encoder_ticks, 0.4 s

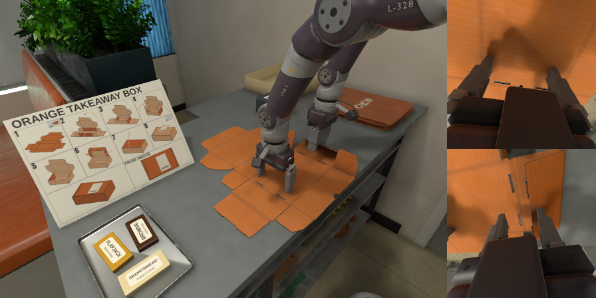R joints -7 56 11 92 14 20 -6, 474 -120 56, 0 8 -100, 0 -100 -8, 50. L joints -12 54 36 63 10 27 -87, 493 77 16, 0 -8 -100, -100 1 0, 93. Torso joints 780. Base. Camera 174 531 498, 64 -53 -56, -67 -74 -7
1971,2690,2176,3096,2207,2281,1979,50,1909,2665,2454,2760,2166,2355,1053,93,780,0,0,2048

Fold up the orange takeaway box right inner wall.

1965,2739,2188,3054,2247,2261,1944,50,1911,2685,2455,2747,2182,2351,1039,94,779,0,0,2048
